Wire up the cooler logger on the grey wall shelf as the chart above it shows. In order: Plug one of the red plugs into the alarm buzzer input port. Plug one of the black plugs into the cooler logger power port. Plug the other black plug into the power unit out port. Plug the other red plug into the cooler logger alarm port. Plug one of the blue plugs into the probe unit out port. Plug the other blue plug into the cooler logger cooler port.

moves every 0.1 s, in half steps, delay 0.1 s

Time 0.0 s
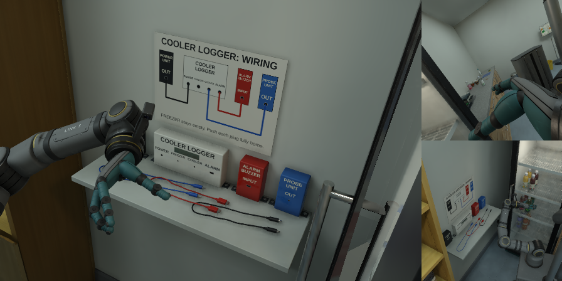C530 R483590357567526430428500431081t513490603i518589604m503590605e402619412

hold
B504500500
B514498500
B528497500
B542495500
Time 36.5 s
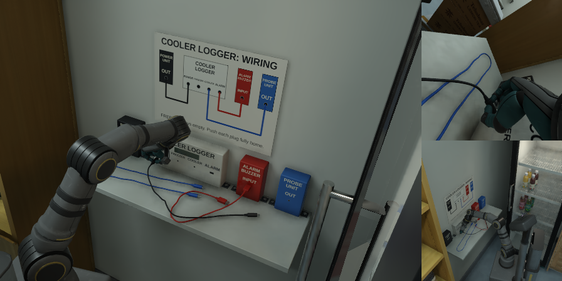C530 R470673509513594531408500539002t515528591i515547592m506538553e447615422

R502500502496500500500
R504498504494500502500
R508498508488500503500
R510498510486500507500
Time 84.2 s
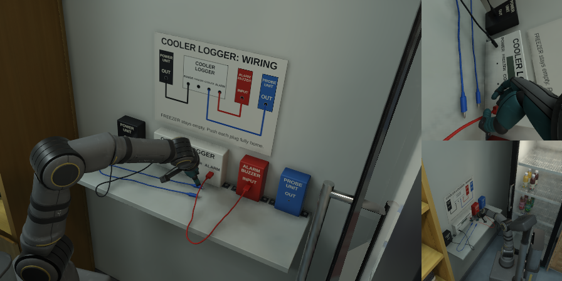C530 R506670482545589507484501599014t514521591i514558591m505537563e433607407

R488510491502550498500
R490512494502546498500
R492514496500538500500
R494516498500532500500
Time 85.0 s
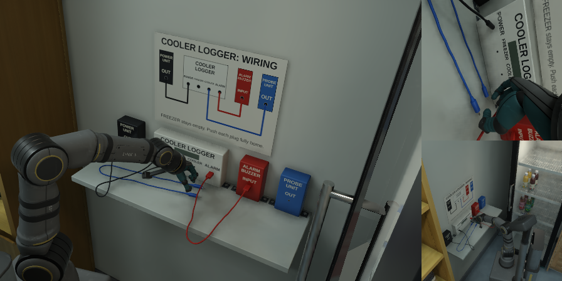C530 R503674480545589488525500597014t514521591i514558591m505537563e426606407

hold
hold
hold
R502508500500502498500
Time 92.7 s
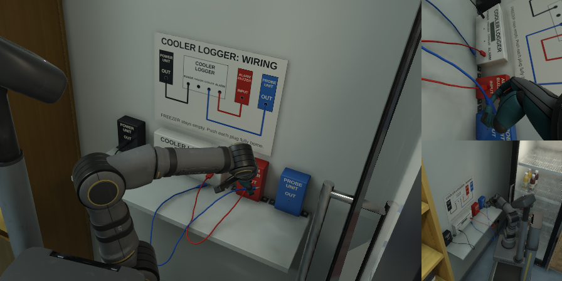C530 R543655455544590507485500599002t515528590i515547592m506538553e459607394

R534512492500464502500
R541514490500456502500
R547518488498452504500
R549520488498448504500i501493496
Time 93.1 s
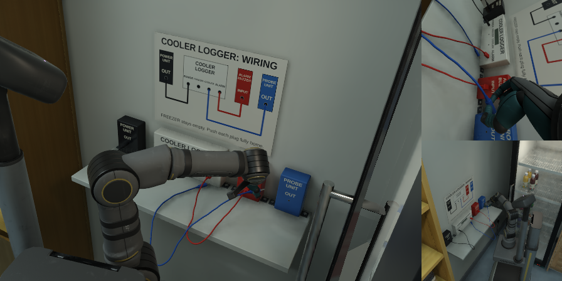C530 R547656454541590514469500595002t515528590i515547592m506538553e467606395

R551522488498448504500t501508497i502492495
R550524490498446502500t501509496i502491494
R550526490498448502500t501510496i502490494
R550530494498446502500t501511495i502489493
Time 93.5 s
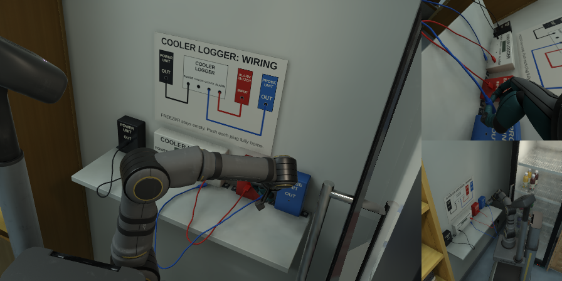C530 R554659453534591523445500583002t515528590i516547592m506538553e481606399

R550532496498448502500t501513494i502488492
R550536500498448502500
R548536504498450502500
R544538508498454502500
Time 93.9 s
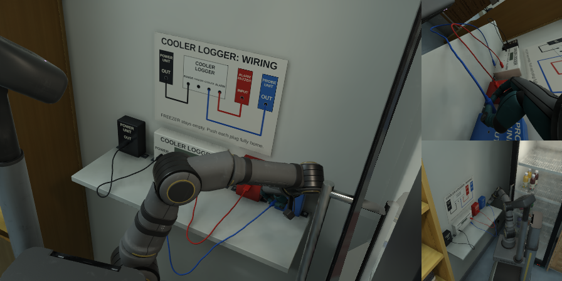C530 R562664452526592530424500565002t516528590i516547592m506538553e497610403

R540538512498462502500
R533536516498468502500
R525528519498478500500
R519520521500486500500t500508496i501491494
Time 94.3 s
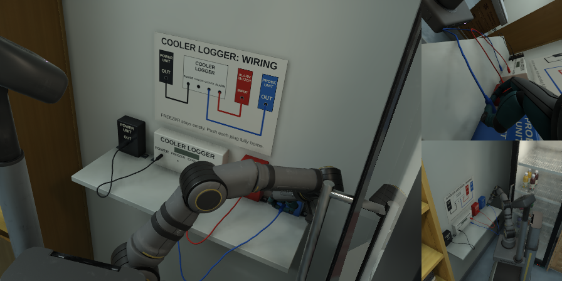C530 R568670453517592534411500546002t516528590i516547592m506538553e510618406

R511512517t500505498i501494496
hold
hold
hold
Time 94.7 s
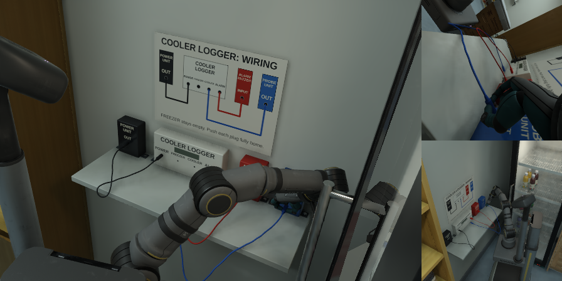C530 R570672456515592535409500540002t515528590i516547591m506538553e514621408

hold
hold
R500500500
hold
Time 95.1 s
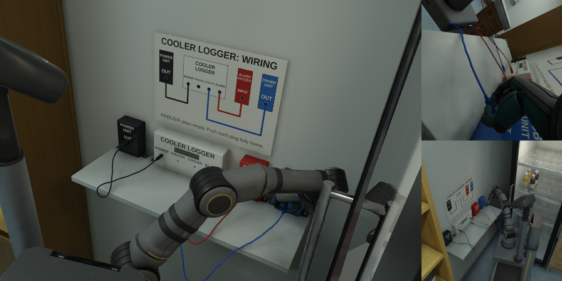C530 R570672456515592535409500541002t515528590i516547591m506538553e514621408

hold
R502500504496498500500
R504498506494498502500
R503498512492498502500
R505498514492498504500
R505500512
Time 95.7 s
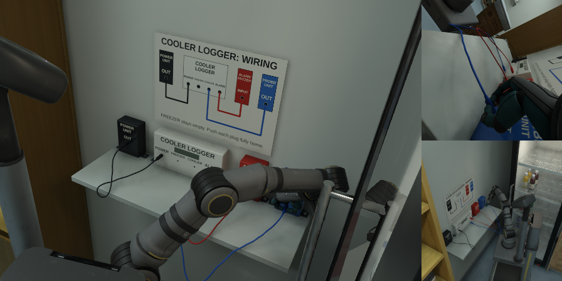C530 R571672457515593533408500540002t515528590i516547591m506538553e515622409

R506500510
hold
hold
hold
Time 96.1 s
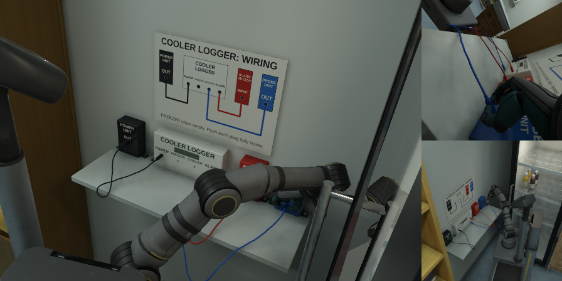C530 R571672458513594531408500539002t515528590i516547591m506538553e517624411

hold
R500500504
R500500506502500500500
Ri501495497
R502498508
R504498508t499505498
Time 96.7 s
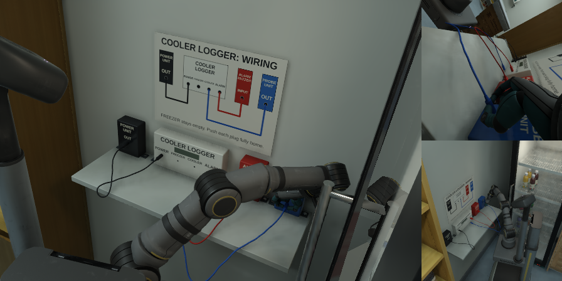C530 R571673459513594532408500539002t515528590i516547591m506538553e517624411

R504498510
R504500508
hold
hold
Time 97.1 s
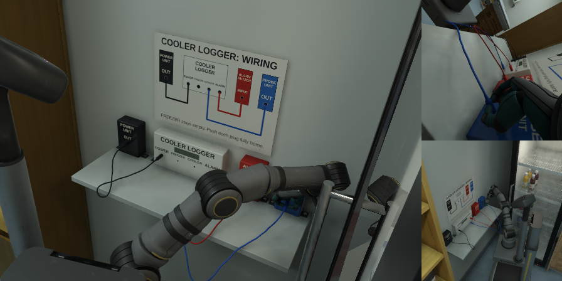C530 R572672460513594532408500539002t515528590i516547591m506538553e518625411

hold
hold
R502500504500498500500i500494497
R504500506500496498500t500508496i501491495
R506500510500492498500t501509496
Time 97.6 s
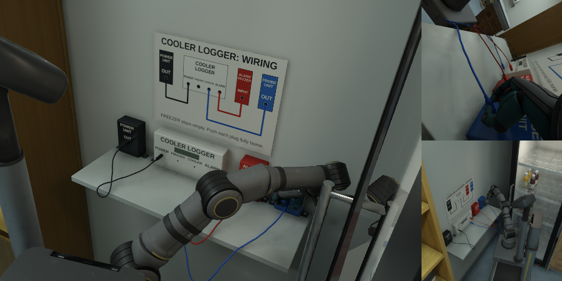C530 R572672460513594532408500539002t515528591i516547591m506538553e518626411

R505500512500492498500t501511495i502489494
R505500512500490500500t501513494i503488493
R505500512500492500500t500515492i503486491
R505500514498492500500t500516491i503485490
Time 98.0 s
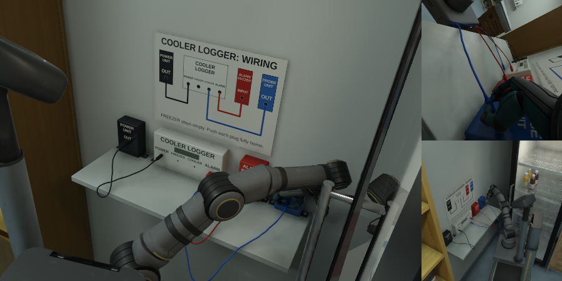C530 R573672461513594533407500536002t516528590i516547591m506538553e519627412

R507500514t501518489i504483488
R507500516500496500500t501519488i504482487
R507500516t500518489
R507500516
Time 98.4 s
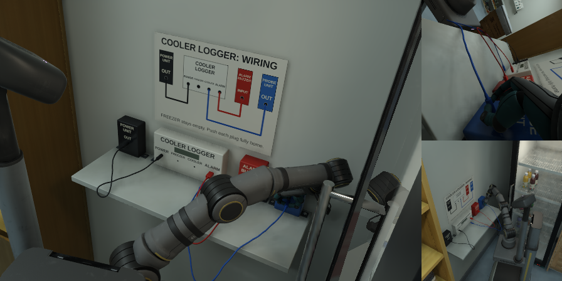C530 R573672462511594532405500533001t517529590i516547591m506538553e521630414

R507500518
hold
R505500514
hold
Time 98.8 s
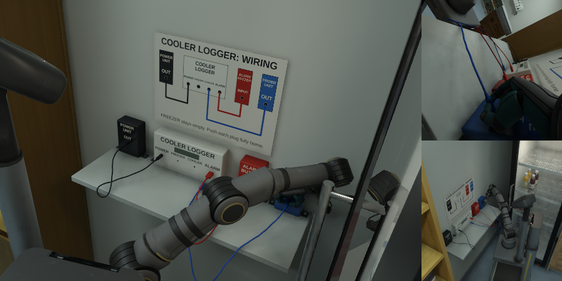C530 R574673463511594533405500532001t518529590i516547591m506538553e522632414

hold
hold
R502500506
R498502502t499513493i503486491
Rt499505498i501495497
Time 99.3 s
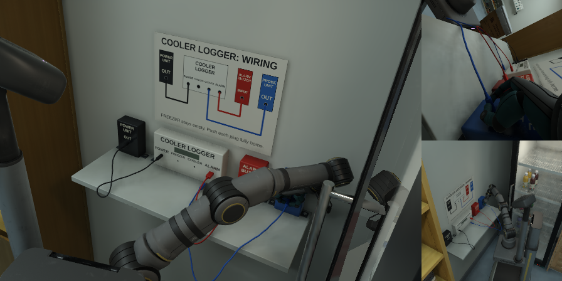C530 R574673463511594533405500532001t518529590i516547592m506538553e522632414

Rt500499500i500501500
Rt500499500
R500502502t500498500i500502500
Rt500498500i500502500
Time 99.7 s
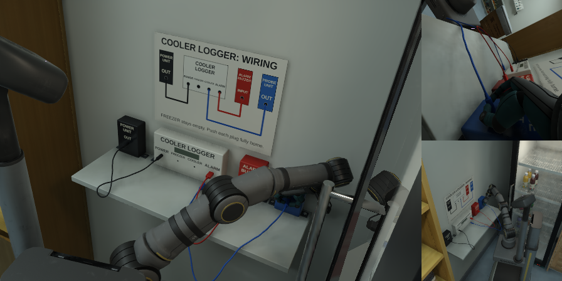C530 R574673463511594533405500532004t518527590i516549592m506538553e522631414

Rt499495500i499507500m500500501
Rt497491501i498510500m500499505
Rt497493501i499508500
Rt497497500m500500505
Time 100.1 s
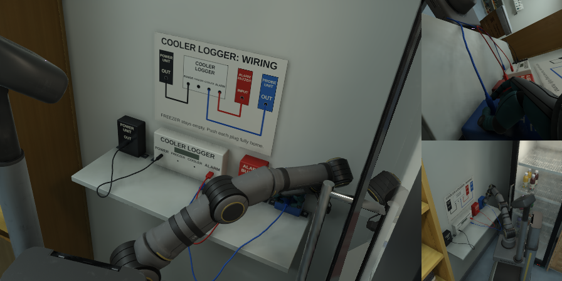C530 R574673464511594533405500532014t516520590i514557592m506537555e522631414

R498496500t499501500i500500499m500500505
R496486498t499502500i500499500
R490472494500502500500m500499503
R472454489502508498500
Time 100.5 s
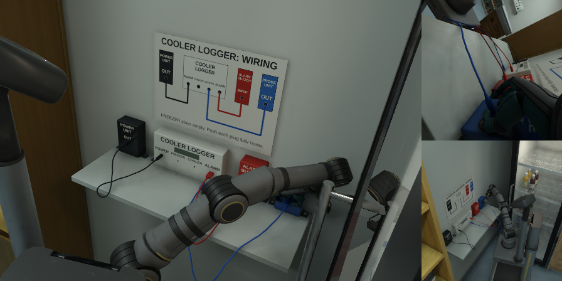C530 R573672463511594533405500532015t514520591i514558591m506537561e521630414

R453438486506514498500
R420432488510522494500
R394436493514530495500
R374448504516536493500
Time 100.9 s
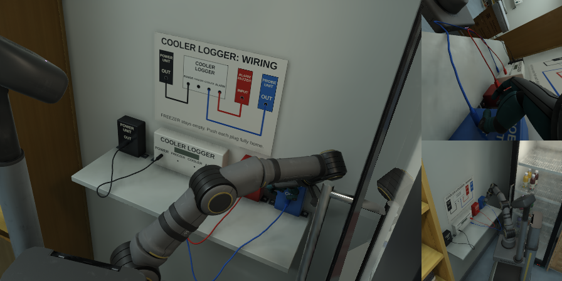C530 R566663461515592535408500539014t514521591i514558592m506536562e514622410

R361460514516538491500
R357472526514538491500
R356480535514538491500
R358488544514536491500
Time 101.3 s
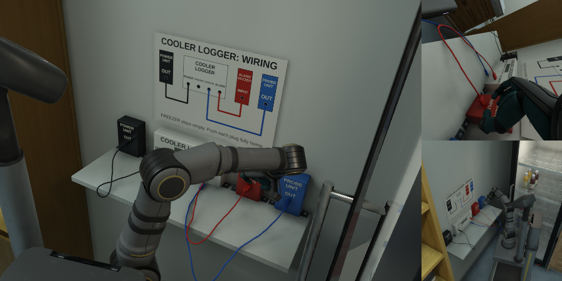C530 R546657463528588539418501557014t514521591i514558592m506536562e489608402

R362496552512536491500
R365504558513536489500
R369512564513536489500e370524452
R375522570513536487500e384530457
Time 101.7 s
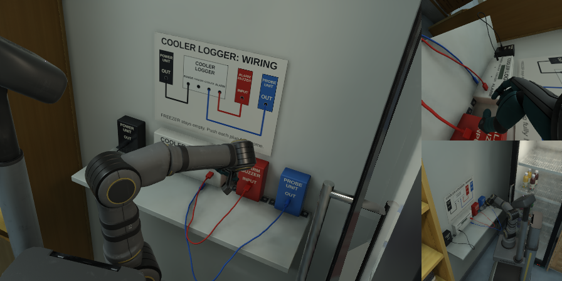C530 R525656471540583538430501572014t514521591i514558592m506536562e465606394

R383534573511536486500
R399548571509534486500
R417558566509530488500
R441562555506524490500
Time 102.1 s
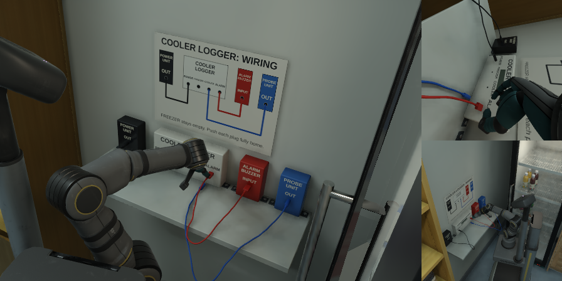C530 R508661482553578534445501584014t514521591i514558592m506536562e449610388

R462560542506516492500
R481550527502510496500
R491540514502506498500
R498526506
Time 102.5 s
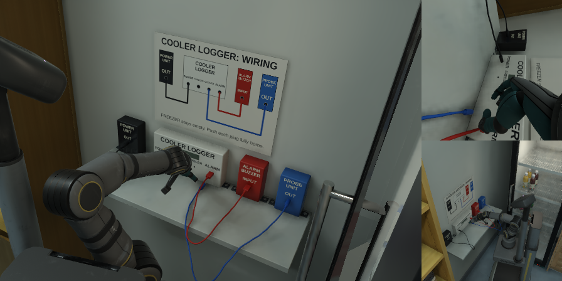C530 R502669488559575531453500588014t514521591i514558592m506536562e448611387

hold
hold
hold
hold
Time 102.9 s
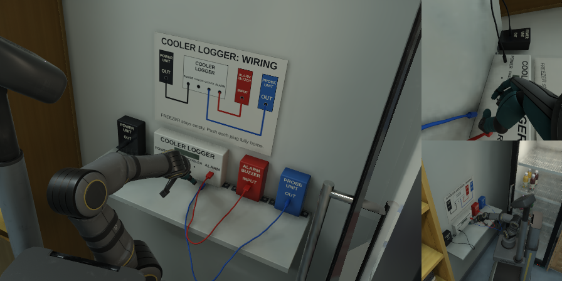C530 R502672488559574531454500589014t514521591i514558592m506536562e450610388

hold
hold
R504498502
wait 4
R506506504500498500500
R512512505
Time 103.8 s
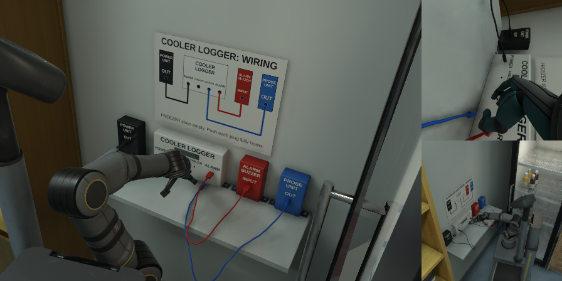C530 R502672488559574531454500589014t514521591i514558592m506536562e450610388

R522522509500496500500e535488516
R530530509500496500500
R536536512
R536538512
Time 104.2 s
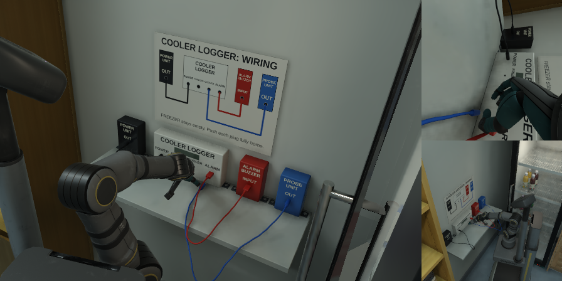C530 R505675489559574532452500588014t514521591i514558592m506536562e455608390

R534536510500498500500
R530532509
R526528507
R520524505
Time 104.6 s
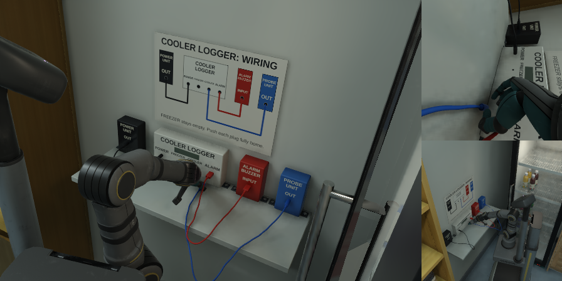C530 R510680491558574533451500587014t514521591i514558592m506536562e463606393

R516518503
R512512503
hold
hold
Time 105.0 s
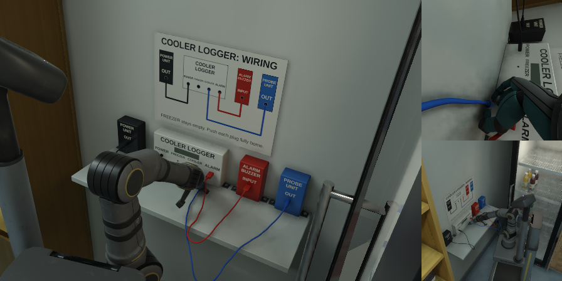C530 R512683491558574533451500587014t514521591i514558592m506536562e466606396

hold
hold
Rt500502500i500497500
Rt501504500i501495500
Ri501495500
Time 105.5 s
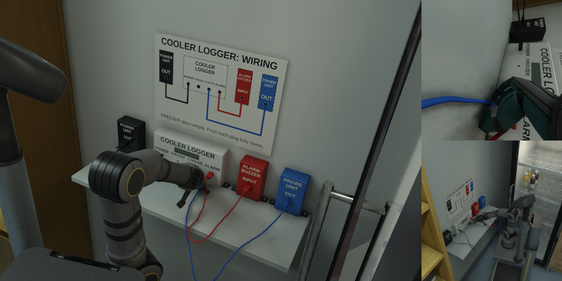C530 R512683491559574532451500587013t514521591i514558592m506536562e467606396

Rt501503500i501495500
Rt500503500i500495500
Ri500495500
R502502502t500503500i500495500
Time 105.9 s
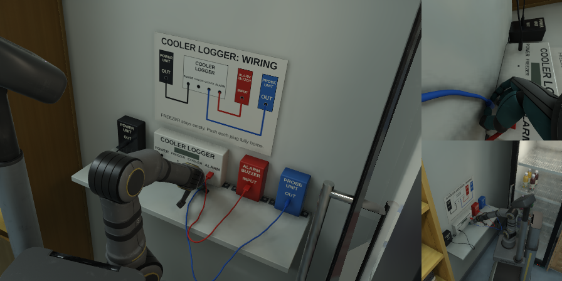C530 R512683491559574533451500587007t514525591i515552592m506536562e467606396

Rt500501499i500497499
Rt501505497i501494497m500500498
Rt501508496i502492495m500500497
hold
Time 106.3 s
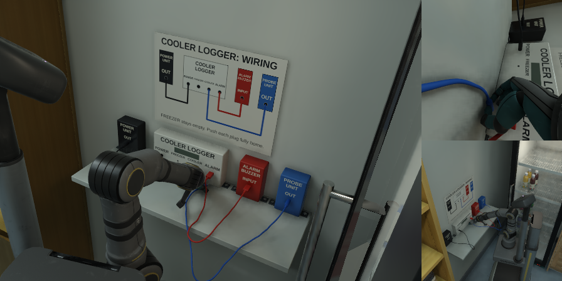C530 R512683492558574533451500587003t514526590i515549592m506536562e467606396

Rm500500497
hold
Rm500500497
Ri501492497
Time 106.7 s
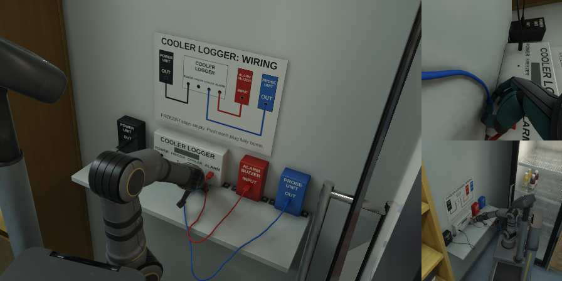C530 R512683492559574533451500587002t515528589i516548591m506536558e467606396

hold
Ri501492496m500500497
R500502500t501509497i501490495
R496496498t501511495i501488493m500501498
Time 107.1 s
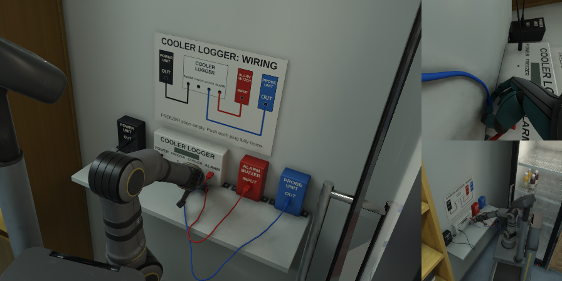C530 R512683492558574533451500587002t515528590i516548592m506536555e467606396

R490486498500498500500t501512495
R480472495500494502500i501487492m500501499
R472460493498488502500t501510495i500489493
R468456493498480504500t501507498i499492496
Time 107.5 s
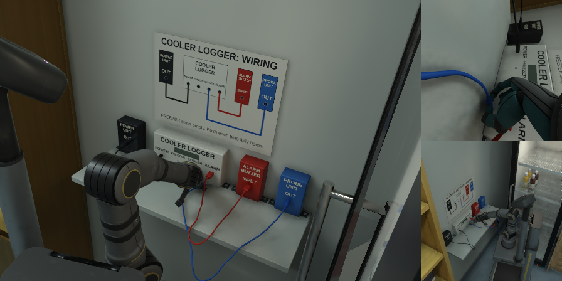C530 R510681491558574534450500587002t514528590i518548592m506537553e465606395

R466460492496472506500t501505498i500493496
R466466494494464506500
R466472498494458508500t501506498
R470478503492456508500t501507497i501492495
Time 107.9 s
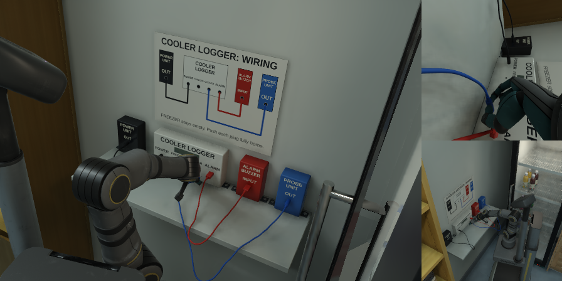C530 R505674490551576540438500579002t514528590i516548593m506538553e461607391

R472484505492456508500t501508496i501491494
R480488509494458508500t501510496i501489494
R483494513494462506500t501506498i501493496
R491498516496468504500
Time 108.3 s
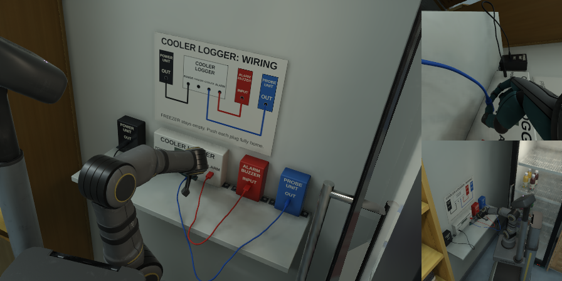C530 R500672491538580547422500563001t514528590i518547593m506538553e463606393

R497500516496474504500
R501502516498480502500
R503502514498484502500
R504502510
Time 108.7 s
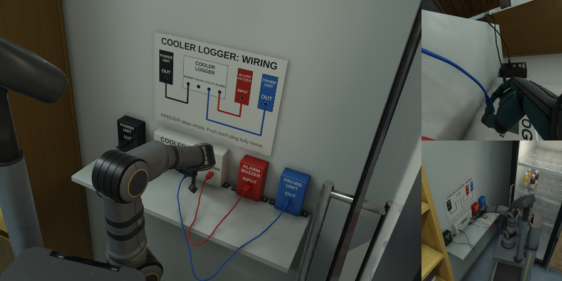C530 R499672493530581550414500551002t514528590i516547593m506538553e468605397

hold
hold
hold
R502500502498500502500
R504498504496500504500
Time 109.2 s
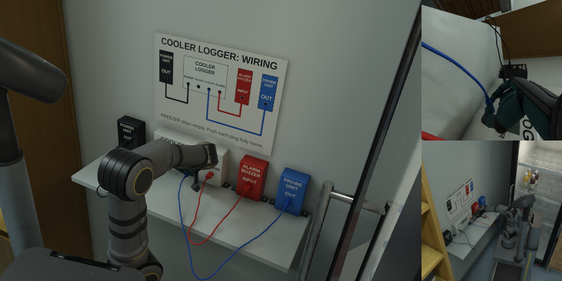C530 R499672494528581551412500548002t514528591i515547593m506538553e471605398

R504498506492498506500
R506498508490498506500
R506498510490498506500
hold
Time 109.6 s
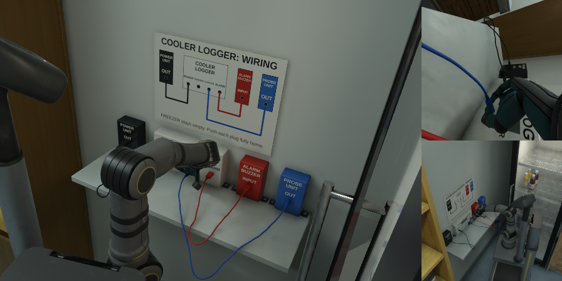C530 R499672495526584548412500548002t514528591i515547593m506538553e472605400

R504500506
R502500504498500502500
hold
hold
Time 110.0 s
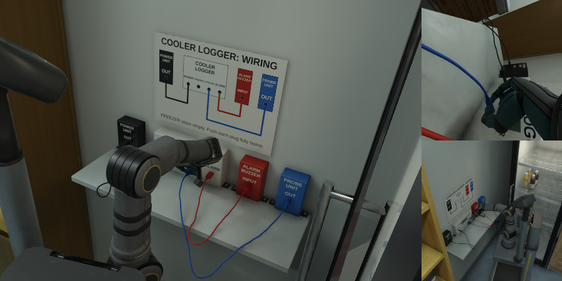C530 R500672496524585546412500547002t514528591i515547593m506538553e474606401

hold
R504500502
R504500502498500500500
R506500504
R506500506
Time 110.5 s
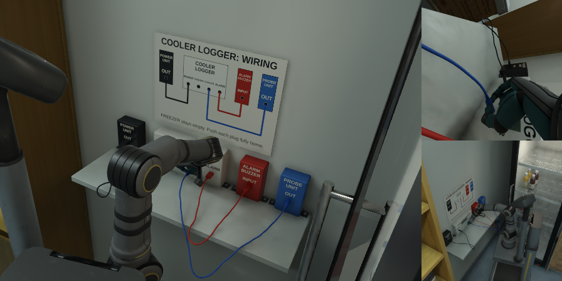C530 R500672496524586545412500547002t514528591i515547593m506538553e475606401

R506500508
R506498510
Ri501494497
hold
